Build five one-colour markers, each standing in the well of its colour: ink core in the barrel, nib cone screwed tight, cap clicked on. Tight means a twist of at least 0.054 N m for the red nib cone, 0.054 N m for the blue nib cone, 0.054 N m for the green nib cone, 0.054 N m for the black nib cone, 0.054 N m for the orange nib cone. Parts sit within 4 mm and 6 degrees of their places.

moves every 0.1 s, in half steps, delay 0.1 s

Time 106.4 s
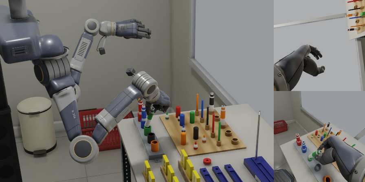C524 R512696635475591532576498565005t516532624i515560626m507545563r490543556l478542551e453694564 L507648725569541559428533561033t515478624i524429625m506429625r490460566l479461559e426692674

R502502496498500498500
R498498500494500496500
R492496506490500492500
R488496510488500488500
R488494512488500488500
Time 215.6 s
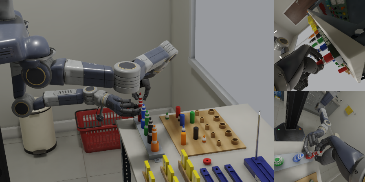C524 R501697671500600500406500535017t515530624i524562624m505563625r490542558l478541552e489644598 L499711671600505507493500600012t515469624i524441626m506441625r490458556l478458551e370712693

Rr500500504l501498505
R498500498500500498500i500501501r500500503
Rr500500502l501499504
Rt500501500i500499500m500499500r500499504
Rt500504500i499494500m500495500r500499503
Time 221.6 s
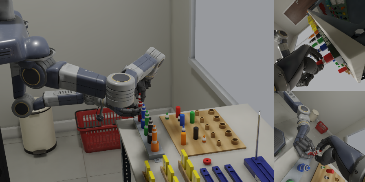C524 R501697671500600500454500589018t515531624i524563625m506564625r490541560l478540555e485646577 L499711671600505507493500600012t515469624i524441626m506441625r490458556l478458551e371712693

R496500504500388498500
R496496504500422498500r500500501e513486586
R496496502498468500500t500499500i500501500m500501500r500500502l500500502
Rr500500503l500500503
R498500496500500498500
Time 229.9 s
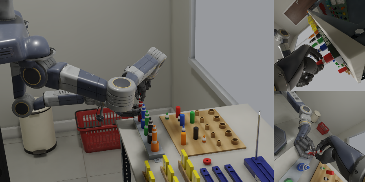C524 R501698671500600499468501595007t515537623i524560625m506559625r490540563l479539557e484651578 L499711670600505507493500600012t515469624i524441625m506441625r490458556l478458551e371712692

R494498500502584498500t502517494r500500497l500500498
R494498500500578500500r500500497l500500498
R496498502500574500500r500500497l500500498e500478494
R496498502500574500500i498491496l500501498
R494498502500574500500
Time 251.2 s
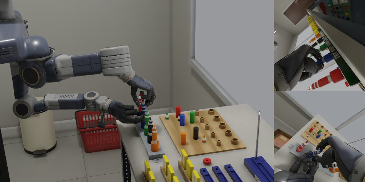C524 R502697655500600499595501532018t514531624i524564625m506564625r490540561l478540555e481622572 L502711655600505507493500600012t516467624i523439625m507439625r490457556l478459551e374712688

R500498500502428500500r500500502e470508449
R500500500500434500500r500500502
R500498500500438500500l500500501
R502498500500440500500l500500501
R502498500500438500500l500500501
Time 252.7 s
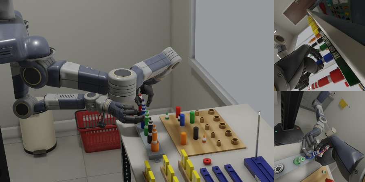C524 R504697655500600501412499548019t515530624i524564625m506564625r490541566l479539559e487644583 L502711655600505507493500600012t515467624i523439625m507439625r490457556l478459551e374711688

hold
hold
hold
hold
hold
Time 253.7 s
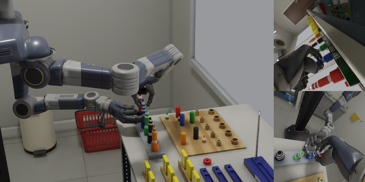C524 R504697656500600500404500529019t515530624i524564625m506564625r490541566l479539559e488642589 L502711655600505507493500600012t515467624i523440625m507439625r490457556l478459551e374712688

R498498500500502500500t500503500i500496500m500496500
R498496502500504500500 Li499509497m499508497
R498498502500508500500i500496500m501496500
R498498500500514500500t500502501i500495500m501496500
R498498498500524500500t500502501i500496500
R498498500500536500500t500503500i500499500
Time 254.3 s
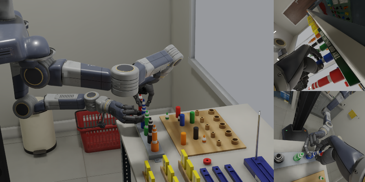C524 R504697656500600500407500537011t515533624i524559626m507558625r490541566l479539559e488643588 L502711655600505507493500600012t515467624i523439625m507439625r490457556l478459551e374712688

R498498498500564498500i499498499e484504440
R498500496500592498500t501508497i499496498m499497498r500500498l500501499
R496500496500604500500t502512496i499493498m499494497r500500497l501500497e461496405
R496498498500606500500i499493498l501501497
R494498500502598500500t503511497i498492498r500500497e462466431
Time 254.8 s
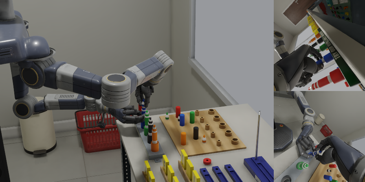C524 R504697655500600499458501591007t514535624i524558625m506557624r490541563l479539557e481644569 L502711655600505507493500600012t515467624i523440625m507439625r490457556l478459551e374712688

R494498502502588498500r500500497l500500498e471438453
R496498500500580498500l500500498
R496498500500568500500r500500497l500500498e488418494
R494498502500560500500e496436508
R494500502500560500500t502511496r500501497l500501498e500474506
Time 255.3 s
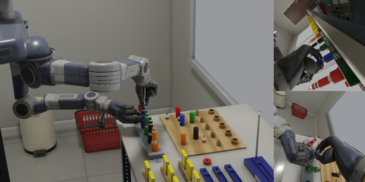C524 R504697655500600499533501594007t514535624i524558626m506556624r490540559l479540554e474627558 L502711655600505507493500600012t515467624i523440625m507439625r490457556l478459551e374712688

R494500502500562500500e506504506
R496498502500566500500
R496498502500568500500r500501499l500501498
R496498504500578500500
R496498504500592500500e542514573
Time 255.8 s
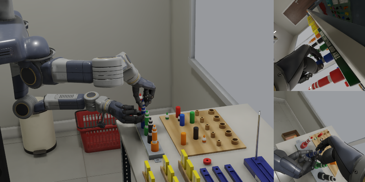C524 R503697655500600499582501558007t514535624i524558626m506557624r490542557l478541551e477625562 L502711655600505507493500600012t515467624i523439625m506439625r490457556l478459551e374712688

R496498506500602500500t503511497i499492497r499501499
R498498506498606500500e545520609
R498500504498606500500e535520613
R496500504498606500500e523510609
R496500502498608500500e509474610
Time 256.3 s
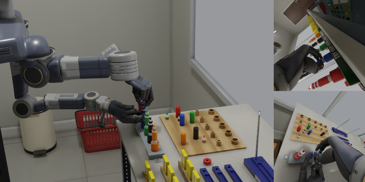C524 R503697656500600501594500465007t514535624i524558625m506557624r490543556l478542551e488630587 L502711656600505508492500600012t516467624i523440625m506440625r490457556l478459551e374711688

R498500500496608500500e497444602
R498496500498578502500e492456570
R498496502500536502500
R498498498
hold
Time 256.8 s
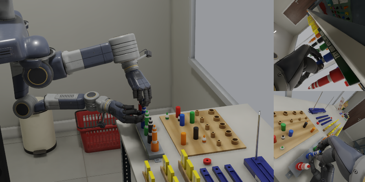C524 R503697656500600500552500415007t514535624i524558625m506556624r490543556l478542551e488622607 L502711656600505507493500600012t516467624i523440625m506440625r490457556l478459551e374712688

hold
hold
R498498502498494500500t503508498i498494498m500497499
R498498500500486500500t501502500i499498500m500499500
R496498500500472500500t500499500i500501500m500501500e498486488
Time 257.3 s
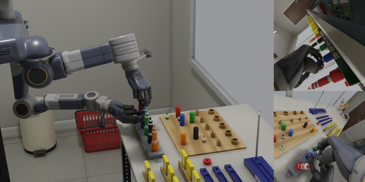C524 R503697656500600499555500416008t514535624i524558626m506557624r490543556l478542551e488622607 L502711655600505507493500600012t516467624i523440625m506440625r490457556l478459551e374712688

R496498500500456500500t500498500i500502500m500502500
R496498500500430500500t500497499i500503499m500504499e495476458
R496498500500408500500t500496500i500504500m500504500
R496498498500398500500t500498500m500503500
R496500496502396500500t500499500m500502500e483508390
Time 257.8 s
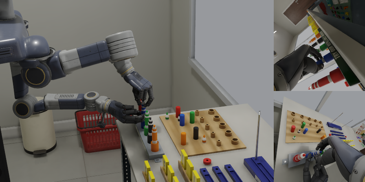C524 R503697656500600499594500465016t514531624i524562626m506561624r490543556l478542551e487616597 L502711655600505507493500600012t515467624i523440625m506439625r490457556l478459551e374711688

R496500496502400500500i500502500r500499502l500499502e478536379
R498498498500406500500t501499500m500501500r500499504l500499503e473550385
R500498498500416500500m500501501r501497505l501498506
R500498498502424500500m500501501r500499506l500500504
R498498500502428502500m500501501l500500502e470514447
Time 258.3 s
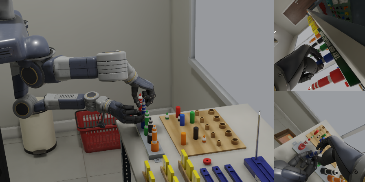C524 R503697655500600499586501552019t515530624i524565626m506563625r490540561l478540555e480622568 L502711655600505507493500600012t515467624i523440625m506439625r490457556l478459551e374711688

R500498500500432500500r500501503l500500502
R502500498500436500500r500500502
R502500498500440500500r500500502
R500498500502440500500l501500501
R500498500500436500500
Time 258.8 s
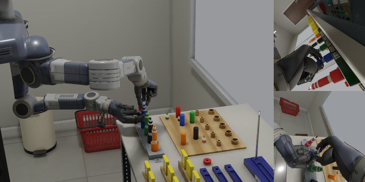C524 R503697655500600499539501592020t515530624i524565626m506564625r490540565l478540558e474625559 L502711655600505507493500600012t515467624i523440625m506439625r490457556l478459551e374711688

R498498502500432500500l500500501
R498498502500426500500l500499501e517562522
R498500502500412500500e529548547
R498500502500398500500
R500500502500394498500e545518589
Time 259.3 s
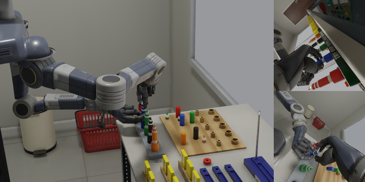C524 R504697655499600499467500594020t515530624i524565626m506564625r490541566l478539559e478642563 L502711655600505507493500600012t515467624i523440625m506439625r490457556l478459551e374711688

R498500502500394498500
R496498504500394500500e537492607
R494498504500408500500
R496498502498448498500
R498498500498484498500
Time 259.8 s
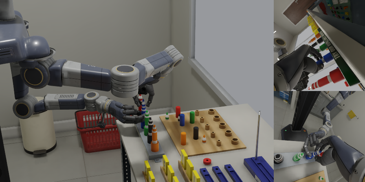C524 R504697656499600501405499531020t515530624i524565626m506564625r490541566l478539559e488643587 L502711655600505507493500600012t515467624i523440625m506439625r490457556l478459551e374712688

hold
hold
Rt500504501i499494500m500495500
R500498502500504498500
R500498500500510498500t500504500i500493500m500494500
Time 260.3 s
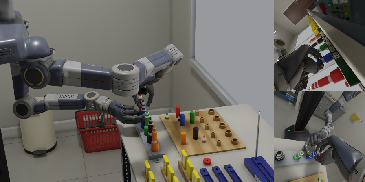C524 R504697656500600500404500529016t515531625i524562626m506562626r490541566l478539559e488643590 L502711655600505507493500600012t515467624i523440625m506439625r490457556l478459551e374712688

R498498500500514500500i500498499m500499499
R498498500500524500500t501506498i499497498m500498498r500500499l501500499e497496482
R498500498500538500500t501508497i499497498m500498498r500500497l501500497
R498500496500564500500t501505498
R498498498500592500500t501505498i499496499r500500497l501500497e469508413
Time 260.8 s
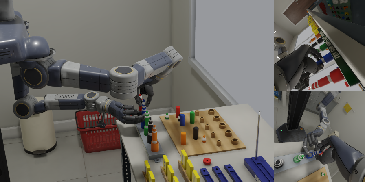C524 R504697656500600500415500553009t515535624i524559625m506559624r490540564l479539557e487643584 L502711655600505507493500600012t515467624i523440625m506439625r490457556l478459551e374712688

R496498498500604498500t501506499i499495499m500497499r500500497
R494498498500604498500t501508498m500496499l500501498e457482411
R494498500502598500500t502509497i499494498r500500497l500500498
R496498500502590500500t502511497i499494498m500495498l500500498e471438453
R496498502500578498500i499493498r500501497l500501498
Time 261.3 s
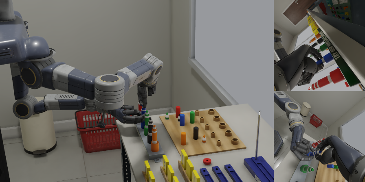C524 R504697655500600500494500600008t514535624i524559625m506558625r490540560l479539554e477641561 L502711655600505507493500600012t515467624i523440625m506439625r490457556l478459551e374712688

R496498502500568500500t502511497e490416498
R494500500500562500500t502509497i499495498m499496498r500501498l500501499e494436506
R494500500500558500500t502506498m499497499r500501498l500501499e500476508
R494498502500560500500t502507498l500501499e506516502
R496498504500566500500r499501499l500501499e516554510
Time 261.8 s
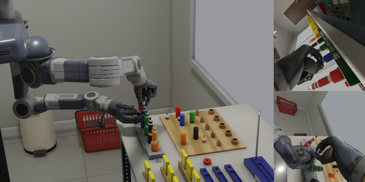C524 R503697655500600499553501585008t514536624i524559625m506557624r490542557l478541552e474623559 L502711655600505507493500600012t515467624i523440625m506439625r490457556l478459551e374712688

R498498504502568500500t502509497r499501499e521578517
R498498504500578498500t503510497i499494498m500496498e531566539
R498500504500592498500t503511497
R498498506500602500500e549516599
R498498504498606500500i498493498m500495498e545496615
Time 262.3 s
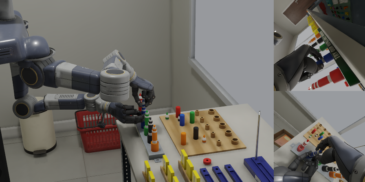C524 R503697656500600501597500525007t514536624i524559625m505557624r490543556l478542551e481638568 L502711655600505507493500600012t515467624i523440625m506439625r490457556l478459551e374712688

R498498504498606500500e535498619
R496500504498608500500e523476617
R496500502498608500500e513446610
R500498500498606500500e501432600
R500498500498578500500e496450568
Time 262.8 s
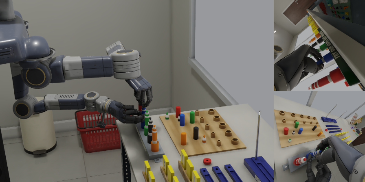C524 R503697656501600500572500431007t514536624i524559625m505557624r490543556l478542551e489632597 L502711655600505507493500600012t516467624i523440625m506439625r490457556l478459551e374712688

R498496500498536502500
hold
Rt502507498i499495498m500498499r500501500
R498498500500500500500
hold
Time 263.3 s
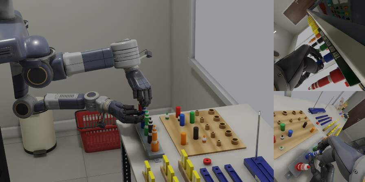C524 R504697656500600500552500415007t514536624i524559625m505557624r490543556l478542551e489626606 L502711655600505507493500600012t515467624i523440625m506439625r490457556l478459551e374711688

R498500502500498500500t502505498i499496499
R498500500500494500500t500502500i500499500m500499500e498488500
R498498500500486500500t500499500i500501500m500501500e494470502 Lt501483494i499509496
R496498500500472500500t500498500i500502500m500502500e494466494
R496498500500454500500t500497500i500504500m500504500
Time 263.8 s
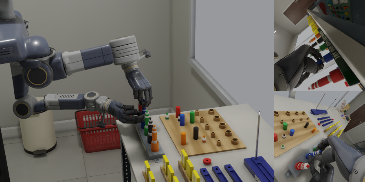C524 R504697656500600500559500419010t514534624i524560625m505558625r490543556l478542551e488623606 L502711655600505507493500600012t515467624i523440625m506439625r490457556l478459551e374712688

R496498500500428500500t500497500i500504500m500504500
R496498500500406500500
R496498498502396500500t500498500i500501500r500499501l500499501
R496498496502396500500t501499500m500501500r500498503l500498504
R496498496500402500500t501499500m501501500r500498507l501497504e475522389
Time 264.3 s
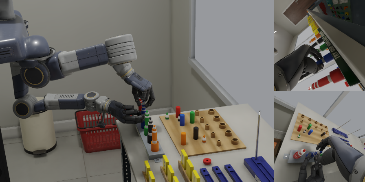C524 R503697656500600500599500487018t514530624i524564625m505562625r490543557l478541552e486617590 L502711655600505507493500600012t515467624i524440625m506439625r490457556l478459551e374711688

R496498498500408500500m501502501l501499505e471550387
R500498500502416500500r500500503e467544405
R500498500502426500500r500500502l501500503
R500500498500432500500r500500502l500500502
R500500500500436500500r500500502l500500502e479504467
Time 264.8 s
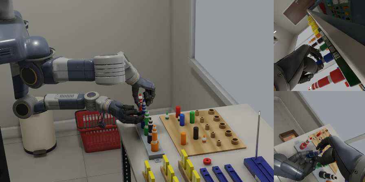C524 R503697655500600499578501563019t515530624i524564625m506564625r490541564l479539558e478624565 L502711655600505507493500600012t515467624i524440625m506439625r490457556l478459551e374711688

R500498500500438500500
R500498500500440500500r500499501
R500498500500440500500
R500498500500436500500
R498498500502432500500
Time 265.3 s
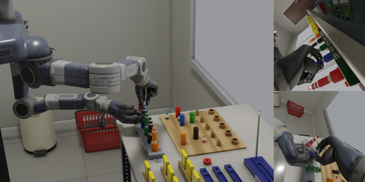C524 R504697655500600499530501596019t515530624i524564625m506564625r490540566l478539559e474628558 L502711655600505507493500600012t515467624i524440625m506439625r490457556l478459551e374712688

R498500502500426500500
R498500502500412500500e529550547
R498500502500400500500
R498498502500396498500e545516587
R498498502500394498500
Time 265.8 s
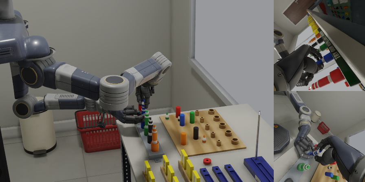C524 R504697655500600500450500587019t515530624i524564625m506564626r490540566l478539559e480644567 L502711655600505507493500600012t515467624i524440625m506439625r490457556l478459551e374711688

R498498504500394498500e537492605
R494500504498404500500
R496498502498444500500
R498498500498482498500
hold
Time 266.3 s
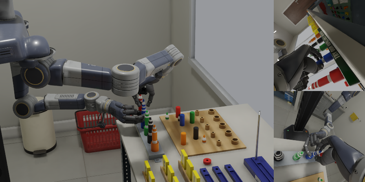C524 R504697656499600500404499529019t515530624i524564625m506564626r490540566l478539559e488643590 L502711656600505507493500600012t515467624i524440625m506439625r490457556l478459551e374711688

hold
hold
Ri500499500m500499500
R498498500500502500500t500504500i500495500m500494500
R498498500500504500500
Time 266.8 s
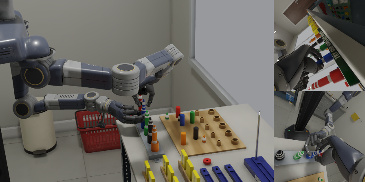C524 R504697656500600500404500529019t515530624i524563625m506564626r490540566l478539559e488643590 L502711655600505507493500600012t515467624i524440625m506439625r490457556l478459551e374712688

R496498500500508500500t500504500i500495500m500495500
R496498500500514500500t500504500i500499500
R498498498500524500500t500503499i499498499m500498499e495500478
R498500498500538500500t501508497i499496498m500496497r500501498l501500498
R498500498500570498500t502512496i499493498m499493497r500500497e480506431
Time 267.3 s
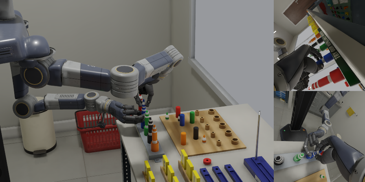C524 R504697656500600500410500543010t515534624i524559625m507559626r490540566l478539559e488643586 L502711655600505507493500600012t515467624i524440625m506439625r490457556l478459551e374711688

R498500496500600498500i499494498m499494497r500500497l501501497e467500403
R496498494500612498500i499493498m499494498r500500497
R496498496502614500500r500500497l501500498e453484409 Lt502483495i499508498m499509496
R496498500502600500500r500500497l500500498
R494498502500582498500l500500498e475434461
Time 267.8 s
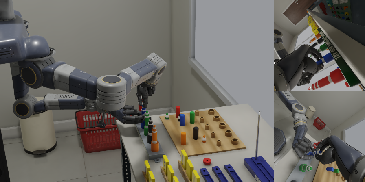C524 R504697655500600499483500599007t515536624i525558625m506557625r490540561l479540555e478642563 L502711655600505507493500600012t515467624i524440625m506439625r490457556l478459551e374711688

R494498502500574498500r500501497l500500498e486408486
R496498500500570500500e490420498
R494498500502564500500r500501498l500501498e496464504
R494500502500560500500e504498506
R496500502500560500500
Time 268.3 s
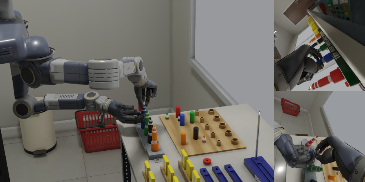C524 R503697655500600499548500588007t515536624i525558625m505557625r490541557l478541552e474625558 L502711655600505507493500600012t515467624i524440625m506439625r490457556l478459551e374711688

R496498502500566500500i498493498r500501499l500501499
R496498504500572500500
R498498504500578498500
R498498504500592500500e542514581 Lt502482494
R498500504500608500500
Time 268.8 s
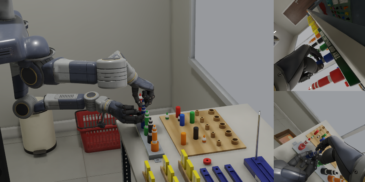C524 R503698655500600500593500538007t515536624i524558625m505557625r490542556l478542551e479627566 L502711655600505507493500600012t515467624i524440625m506439625r490457556l478459551e374712688

R498498506498616500500e544520625
R496498506498618500500e532518625
R498500502498616500500e516484620
R500500500498610500500e501444608
R498498500498572500500e496456570
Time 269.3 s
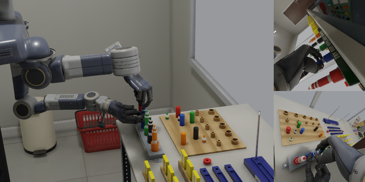C524 R503698656500600500576500436007t515536624i524558625m505557625r490542556l478542551e489629596 L502711655600505507493500600012t516467624i524440625m506439625r490457556l478459551e374712688

R498496500500528500500
R498498498
hold
hold
hold
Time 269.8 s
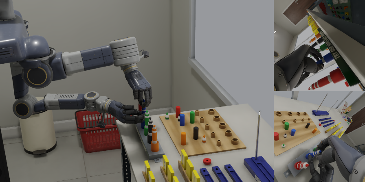C524 R504697656500600500560500420007t515536624i524558625m505557625r490542556l478542551e489624605 L502711655600505507493500600012t515467624i524440625m506439625r490457556l478459551e374711688

R498498502500494500500t501506498i499496499m500497499
R498498500500486500500t500501500i500499500m500499500
R496498500500472500500t500499500i500501500m500501500
R496498500500456500500t500498500i500503500m500503500e495480478
R496498498500430500500t500497500i500504500m500504500
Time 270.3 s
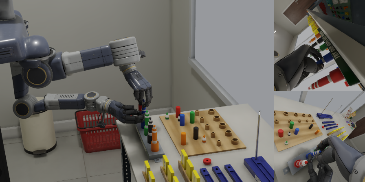C524 R503698656500600500572500431010t515534624i524559626m505558625r490542556l478542551e488623603 L502711655600505507493500600012t515467624i524440625m506440625r490457556l478459551e374711688

R496498500500404500500t500497500i500504500m500504500e488472424
R496500498500392500500i500503500m500504500r500500501l500500501
R496500496500392500500r500499502l501498503e475504387
R496498496500396500500t500499500r500498506l500499503e470538377
R498498498502402500500m501501500r500499504l501498505
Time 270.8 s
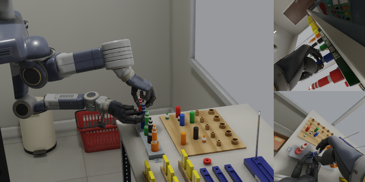C524 R503698656500600499598500517018t515531624i524564626m505564625r490541558l478541553e484618581 L502711655600505507493500600012t515467624i524440625m506439625r490457556l478459551e374712688

R500498500502414500500i499500500l500499503e463532415
R500498500502428500500r500500502l500500503e470530443
R500498500500434502500l500500502
R500498500500436500500r500500502
R502498500502438500500r500500502l500500501
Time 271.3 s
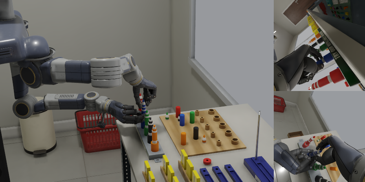C524 R503698655500600499560501580019t514530624i523564626m506564625r490540563l478540558e475624561 L502711655600505507493500600012t515467624i524440625m506439625r490457556l478459551e374711688

R500498500502440500500r500500502l501500501e495554482
R500498500500438498500r500500502e500592490 Li498509497m500508497
R498500500500430500500
R498500500500422500500
R498500502500414498500
